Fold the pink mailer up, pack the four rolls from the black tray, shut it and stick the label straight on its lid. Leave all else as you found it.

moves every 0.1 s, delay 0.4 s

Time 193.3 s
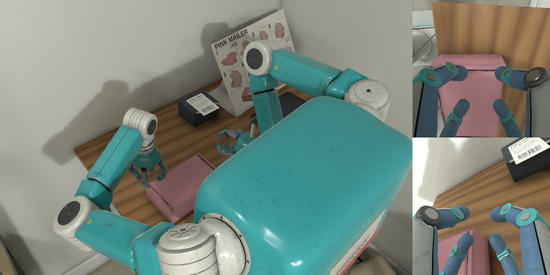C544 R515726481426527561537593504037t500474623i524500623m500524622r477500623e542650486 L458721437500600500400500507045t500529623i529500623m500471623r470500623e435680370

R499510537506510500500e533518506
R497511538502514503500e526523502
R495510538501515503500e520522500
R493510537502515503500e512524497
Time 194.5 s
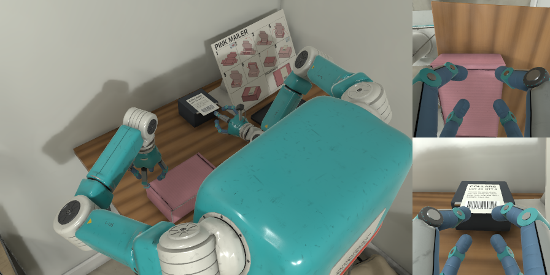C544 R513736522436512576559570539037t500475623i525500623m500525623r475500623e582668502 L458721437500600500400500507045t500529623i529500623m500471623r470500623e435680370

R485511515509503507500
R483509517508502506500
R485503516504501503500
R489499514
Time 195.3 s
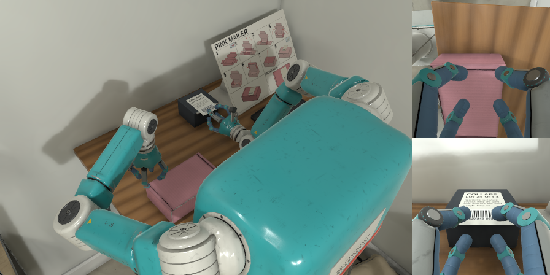C544 R506740530438500578555571544037t500475623i525500623m500525623r475500623e577677498 L458721437500600500400500507045t500529623i529500623m500471623r470500623e435680370

Rt500504500i496500500m500496500r503500500
Rt500505500i495500500m500495500r504500500
Rt500505500i495500500m500495500r504500500
Rt500505500i495500500m500495500r504500500
Rt500505500i495500500m500495500r504500500
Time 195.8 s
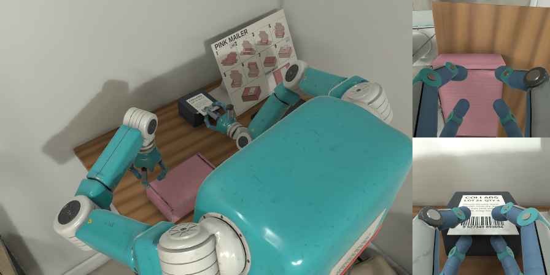C544 R505740533438500578555571544037t500475623i525500623m500525623r475500623e575677497 L458721437500600500400500507045t500529623i529500623m500471623r470500623e435680370

Rt500505500i495500500m500495500r504500500
Rt500505500i495500500m500494500r504500500
Rt500505500i495500500m500494500r504500500
Rt500505500i494500500m500494500r505500500
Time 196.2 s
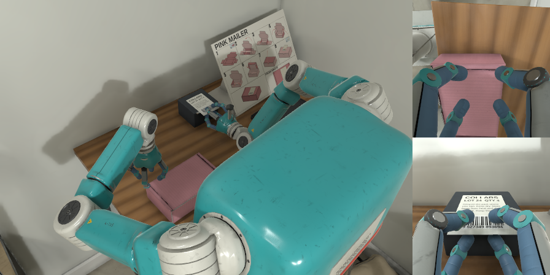C544 R505740533438500578555571544026t500481623i520500623m500520623r479500623e575677497 L458721437500600500400500507045t500529623i529500623m500471623r470500623e435680370

Rt500505500i494500500m500494500r505500500
Rt500505500i494500499m500494499r505500500
Rt500505500i494500499m500494499r505500500
Rt500502500i494500500m500493499r505500500
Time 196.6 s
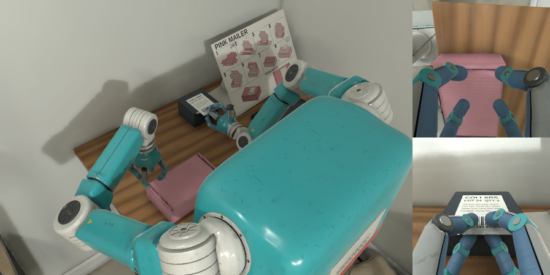C544 R505740533438500578555571544014t500487623i514500623m500514624r484500623e575677497 L458721437500600500400500507045t500529623i529500623m500471623r470500623e435680370

Rt500500499i499500499m500495499r505500500
Rm500498499r506500500
Rr506500499
Rt500506497i491500496m500491495r507500496
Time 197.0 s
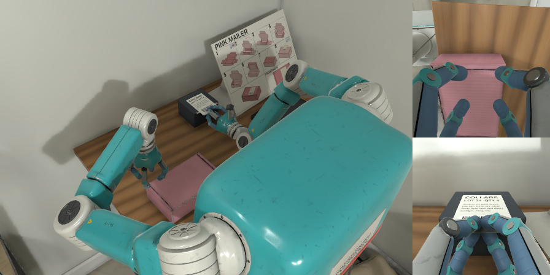C544 R505740533438500578555571544004t500492624i509500624m500509624r489500623e575677497 L458721437500600500400500507045t500529623i529500623m500471623r470500623e435680370

Rt500512494i482500490m500481489r515500490
Rt500516491i476500485m500476484r521500484
hold
Rm500477484
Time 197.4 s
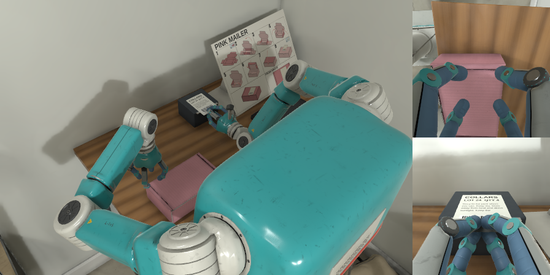C544 R505740533438500578555571544004t500491623i509500624m500508624r493500624e575677497 L458721437500600500400500507045t500529623i529500623m500471623r470500623e435680370

hold
hold
R504489494
R509479487
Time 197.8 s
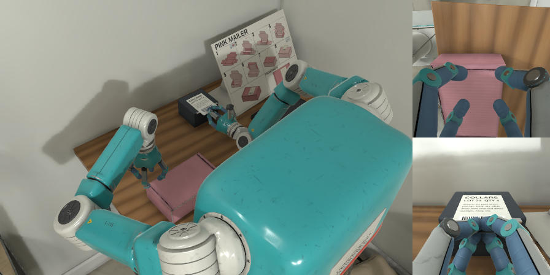C544 R505740533438500578555571544000t500494623i506500623m500506623r494500623e575677497 L458721437500600500400500507045t500529623i529500623m500471623r470500623e435680370

R519474469t500515490i477500484m500475482r522500484e511481510
R524474455t500514491i479500486m500477484r520500486e511484508
R517481445t500512493i481500488m500479486r518500488
R508487439t500514491i479500486m500476483r520500485e502514496
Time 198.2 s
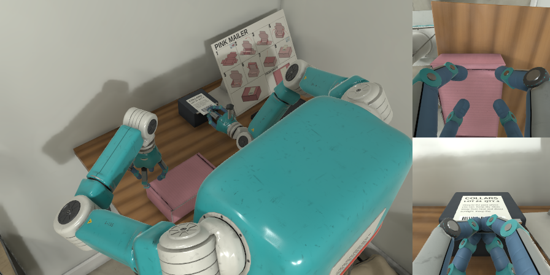C544 R505738533438500578555571544000t500494623i506500623m500506623r494500623e576676498 L458721437500600500400500507045t500529623i529500623m500471623r470500623e435680370

R501492435501499500500t500515490i477500484m500474481r522500483e504531490
R499494435i476500484r523500483e508542484
R497495436499499499500e509547479
R494495436497499498500e508549473
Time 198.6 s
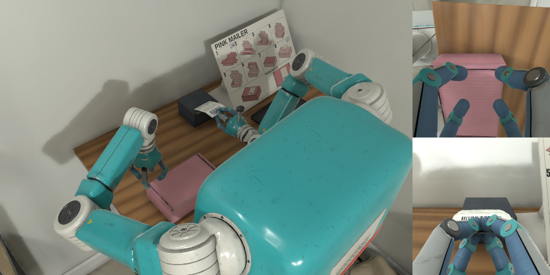C544 R513729515438500578555571544000t500494623i506500623m500506623r494500623e580670501 L458721437500600500400500507045t500529623i529500623m500471623r470500623e435680370

R487496438496498497500e504550466
R481498439496498497500e500551458 L502499503
R476499440496498496500e496550450 L511503520502500501500
R474500443496498496500e494546444 L520507538504500503500
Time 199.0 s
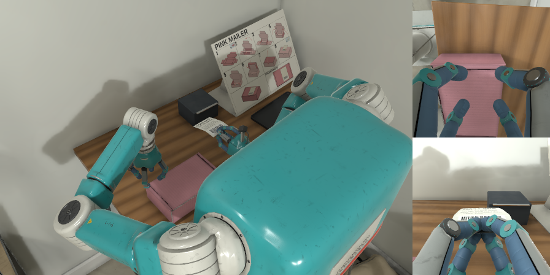C544 R512727488437502578556571543000t500494623i506500623m500506623r494500622e583686495 L458721437500600500400500507045t500529623i529500623m500471623r470500623e435680370

R476500451496498497500e494536446 L527509546504500505500
R480501461496498497500e495526454 L529509546505500505500
R489509478495498497500e499514473 L533508542506500504500
R496518493495499496500m500473480 L535508535505500504500
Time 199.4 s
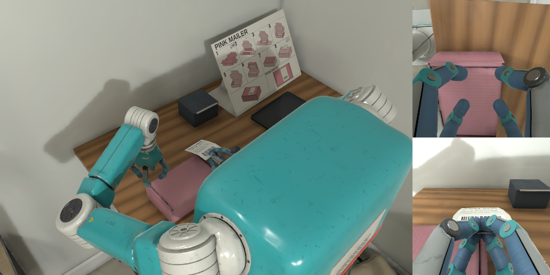C544 R505726461437510577559570539000t500494623i506500623m500506623r494500622e583708477 L460722441500600501400499507045t500529623i529500623m500471623r470500623e437680373

R500519500494500494500 L524504521
R500515500492500494500 L509501507
R499508499495499496500 L500499499501500500500
hold
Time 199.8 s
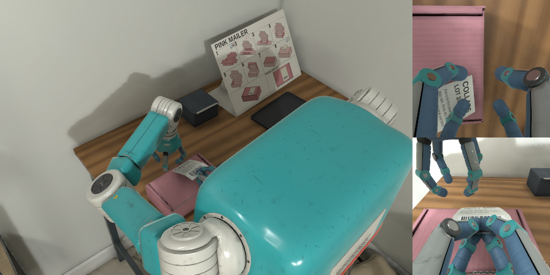C544 R497729445436519574562570536000t500494623i506500623m500506623r494500622e581720458 L472726460493599508400493507045t500529623i529500623m500471623r470500623e451678389

hold
R501499500
R500499499500501500500 L500500499
R500499501500503500500 L502509500500501500500
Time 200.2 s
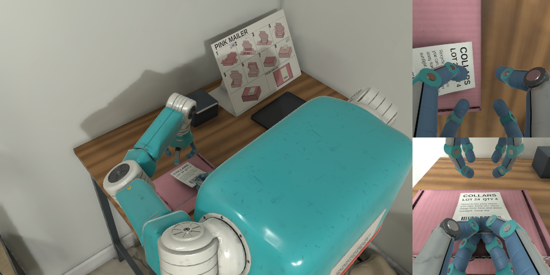C544 R496736445438530572567567530000t500494623i506500623m500506623r494500622e582721457 L478728466491599510401490507045t500529623i529500623m500471623r470500623e457678393

R500499502500504500500 L503518500
R500499502500503500500 L502521500
L501519500
R500499500t500514491i477500484m500473479 L501518499
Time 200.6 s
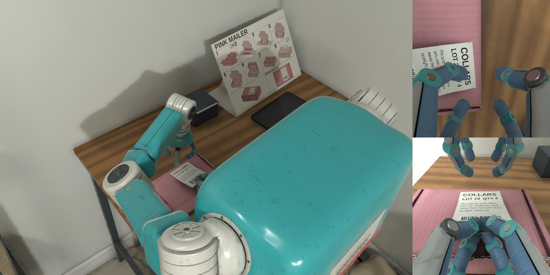C544 R496736445438530572568567530000t500494623i506500623m500506623r494500622e582721457 L478728466491599510401490507045t500529623i529500623m500471623r470500623e457678393

R500500500t500511493i482500488m500478485r518500488 L501517499
R500500500t500504498i494500497m500492496r506500497 L500510500
Rt500499500i501500500m500501500r499500500
Rt500498500i502500500m500502500r498500500 Li502500502m500498502
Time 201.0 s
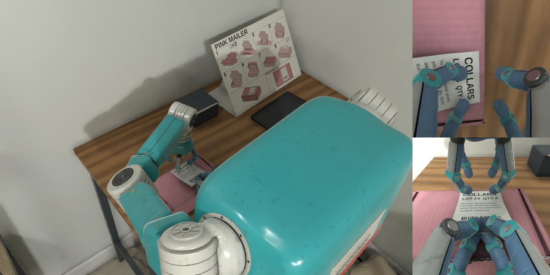C544 R496736446441531575569567527000t500494623i506500623m500506623r494500622e581721456 L478737466491599510401490507045t500529623i529500623m500471623r470500623e459681392

Rt500497499i503500499m500503499r497500499
Rt500496499i504500499m500504499r497500499
Rt500495500i507500499m500509499r494500499 Li502500503m500497503
Ri506500500m500509500r493500500 L499508499501500501500i503500503
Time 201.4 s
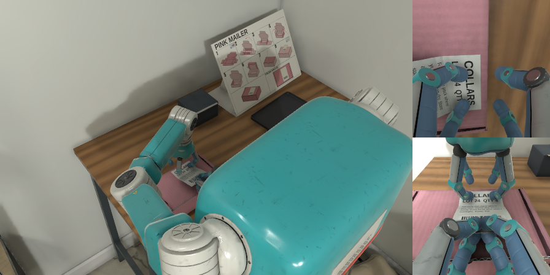C544 R496736446441530575569567527000t500493623i507500624m500507624r492500623e581721456 L479739466491599510401491508044t500529623i528500622m500472621r470500623e460682393

Rm500509501r496500501
Ri501500501m500507501 L499509499i503500503m500496503
Rt500499500m500506501 Lm500495503
Rr501500500 Li503500503m500494503
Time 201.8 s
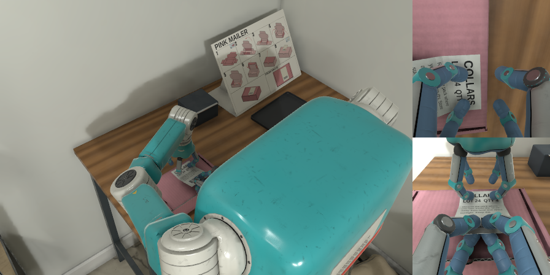C544 R496737446441530575569567527008t500488622i511500623m500510623r489500622e581721456 L479739466492599510401491508044t500529623i529500622m500472622r470500623e460682393

Rm500505501 Li504500503
hold
Rm500504502 Lm500493502
Rm500503502 Lm500492502
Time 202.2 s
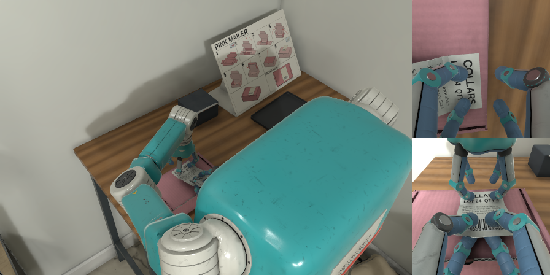C544 R496736446441530575569567527016t500486623i515500623m500515622r484500623e581721456 L479739466492599511401491508043t500529623i529500623m500473623r470500623e460682393

Li505500503
Rm500502502 Lm500491502
Rm500499500
Rm500497499
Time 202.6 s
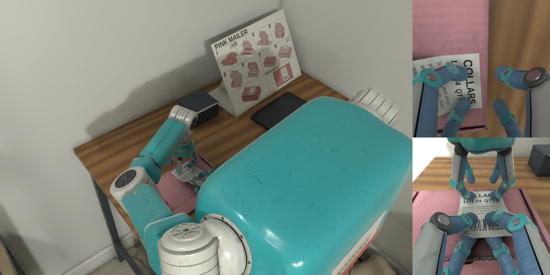C544 R496736446441530575569567527018t500485623i515500624m500516622r485500623e581721456 L479739466492599510401491508043t500529623i529500623m500473623r470500623e460682393

R500499500m500496499 Li506500503m500490502
R502499498
R505499494 Li507500503m500489503
R507499491
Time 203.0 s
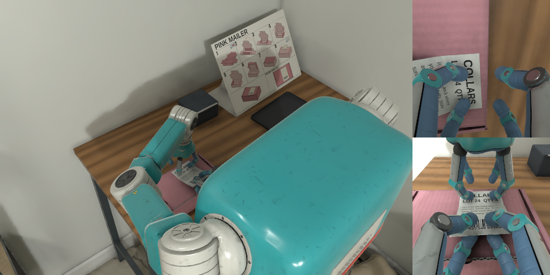C544 R496737446441530575569567527020t500485623i515500624m500518624r485500623e581721456 L479739466491599510401491508044t500529623i528500623m500472623r470500623e460682393

R509498489
R510498488 Li508500503m500489503
R512498490 L499508499
R521497499e523505495 L499502499m500488503
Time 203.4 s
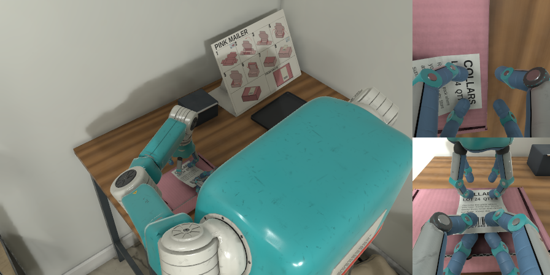C544 R497736445441530575569567527016t500485623i515500624m500515623r485500623e581721455 L479739466491599510401491508044t500529623i528500623m500472623r470500623e460682393

R532496510e538504502 L499494499i509500503
R537496518 L499485499m500489502
R534496521 L502479498500500500500i502500500m500497500
R521497514 L510482487497500497500i495500498m500506498
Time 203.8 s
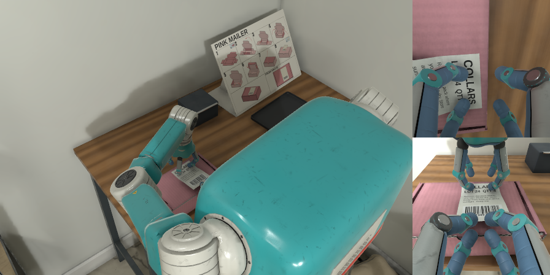C544 R502736440441530575569568527016t500485623i515500624m500515623r485500623e583723453 L479739466491599510401491508044t500529623i528500623m500472623r470500623e460682393

R508499504 L520490475494500495500i494500498m500509498
L525496469493500494500i495500498
L524501471494500495500
L518512479496500497500
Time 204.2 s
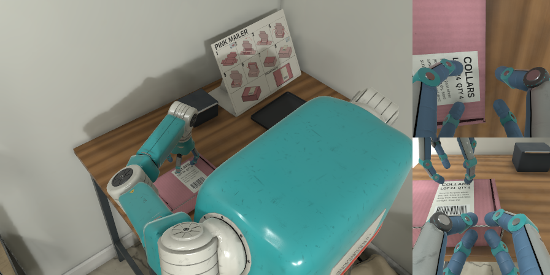C544 R516735446441531574569567527016t500485623i515500624m500515623r485500623e599722458 L479734466491599510401491508055t500529623i536500626m500461625r470500623e458680393

R500499500 L509522489
L504524496
L501519499
L501510500
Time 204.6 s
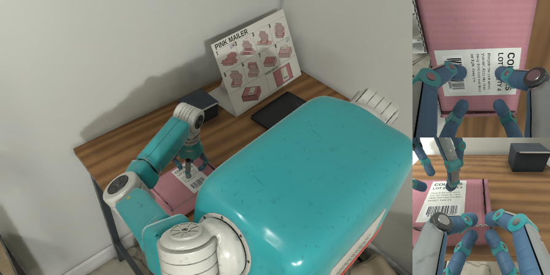C544 R518735447441530575569567527016t500485623i515500624m500515623r485500623e601722459 L488732454499600502400499508047t500529623i530500623m500469624r470500623e456684389

hold
Lr499500501
Lt500501501
hold
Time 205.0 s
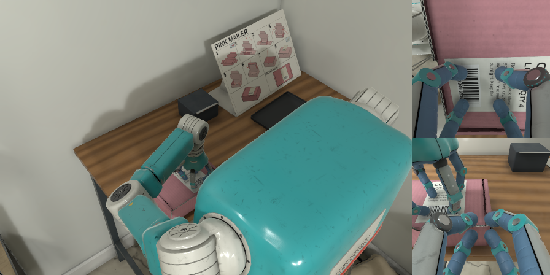C544 R518735447441530575569567527016t500485623i515500624m500515623r485500623e601722459 L491740452500600501400500508046t500529623i530500623m500470623r471500622e458688387

Lm500501500r499500502
hold
R500500502
Lr498500502
Lt500501502
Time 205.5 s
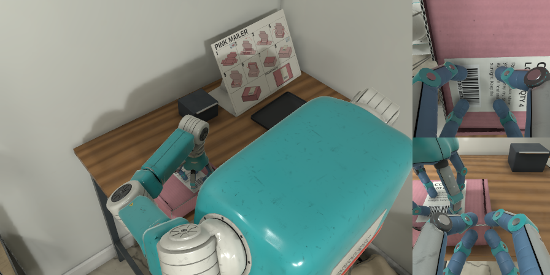C544 R518735447441530575569567527016t500485623i515500624m500515623r485500623e601722459 L491740452499600501400499508046t500529622i530500623m500470623r471500622e458689387

hold
Lr497500502
L500508499500500500500t500502501
L500509498502500502500t500502501
L500509498504500503500r496500502
L500508498505500504500m500499501
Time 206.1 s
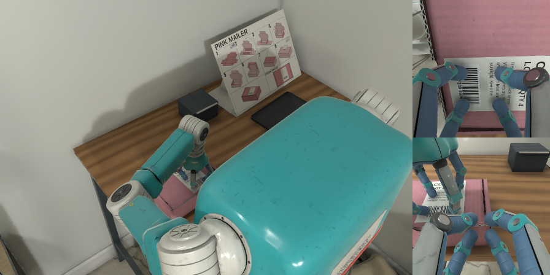C544 R518735448441530575569567527016t500485623i515500624m500515623r485500623e601722459 L491740452499600502400499508045t500529623i530500623m500471623r472500623e458689387

L500508498504500503500i500500501
L499509499502500502500i500500502r498500500
Lt500499499r501500499
Lm500498502r502500498
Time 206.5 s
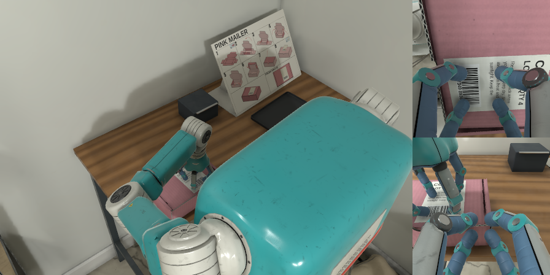C544 R518735448441530575569567527016t500485623i515500624m500515623r485500623e601722459 L491740452495600506400495508045t500530624i530500622m500471622r471500624e457689386

hold
R502496503500498500500t500491500i509500500m500509500r492500500 L498498499
R507491507500494500500t500483500i517500500m500517500r483500500 L498479498i501500503m500497502
R511488510500491500500 L492465494t500509500i511500502m500488501r491500500
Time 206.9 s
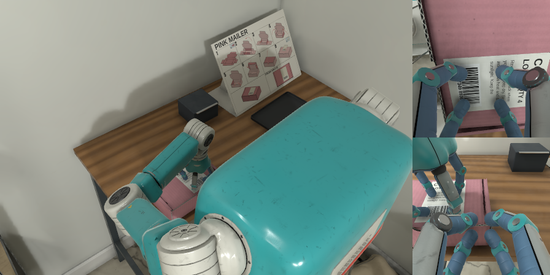C544 R518735448441530575569567527016t500485623i515500624m500515623r485500623e601722459 L491740452493599509401492508045t500530624i529500622m500471622r469500624e457690386

R514487510500490500500 L481465484499500500500t500512500i512500500m500488500r488500500
R513487510500490500500 L472473475498500498500i510500499
R512487511500490500500 L467479471497500497500e464484477
R512488511500490500500 L466482471496500497500m500498499e464480475
R513488511500490500500 L466482471496500497500m500500499e465476474
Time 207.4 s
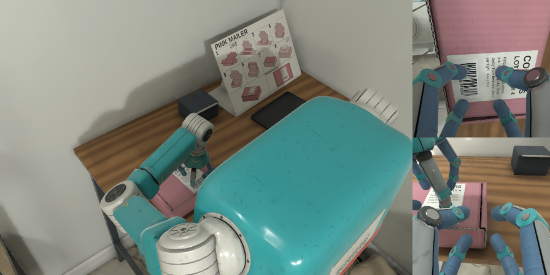C544 R520732450435531570567567532042t500472623i527500624m500527623r473500623e606718465 L490733450492599509401492508050t500531623i532500625m500468624r469500623e454687386

R513488510500489500500 L466483470496500497500e469480472
R513488510500489500500 L465483470496500497500e473483470
R510490509500492501500 L474487477e481486476
R505494504 L488493489e491491488
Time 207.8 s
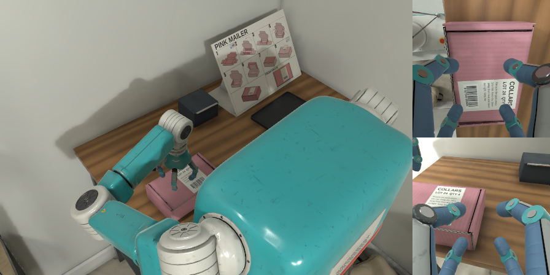C544 R525727455426531559561567542050t500468623i531500624m500531623r468500623e615708476 L476723439496600506400495508070t500541623i541500624m500458624r459500623e440681376

L498497497499501500500
hold
hold
hold
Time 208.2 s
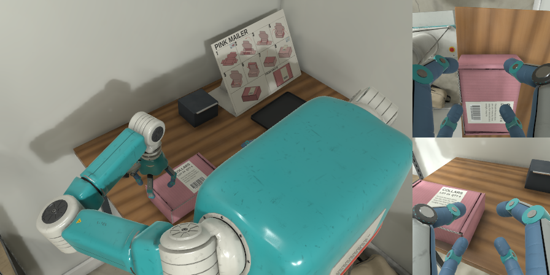C544 R530723459418531548554567550050t500468623i531500624m500531623r468500623e624695485 L463716427500600501400500508069t500541623i542500624m500459623r459500623e428673364

hold
hold
hold
hold
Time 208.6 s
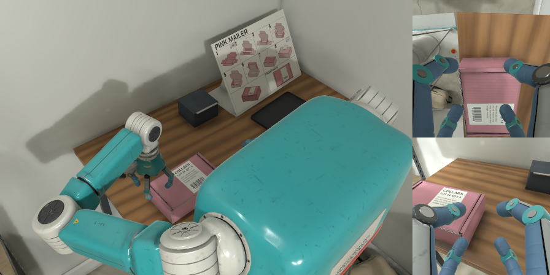C544 R530722459417530547554568550050t500468623i531500624m500531623r468500623e624694485 L462716426500600500400500509069t500541623i542500624m500459623r459500623e428672364

hold
hold
hold
hold
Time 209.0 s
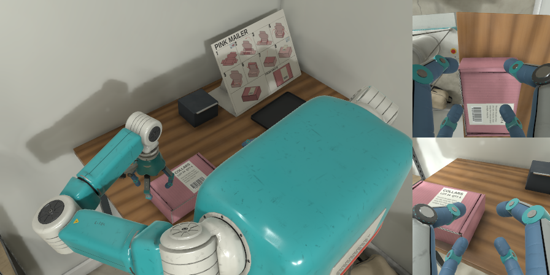C544 R530722459417530547554568550050t500468623i531500624m500531623r468500623e624694485 L462716426500600500400500509069t500541623i542500624m500459623r459500623e428672364

hold
hold
hold
hold
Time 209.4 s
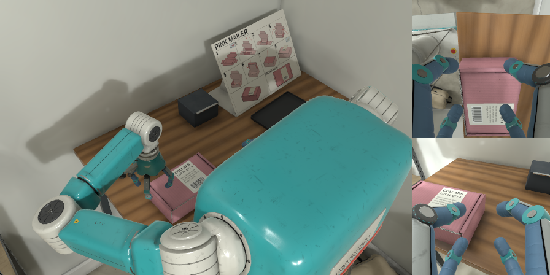C544 R530722459417530547554568550050t500468623i531500624m500531623r468500623e624694485 L462716426500600500400500509069t500541623i542500624m500459623r459500623e428672364

done
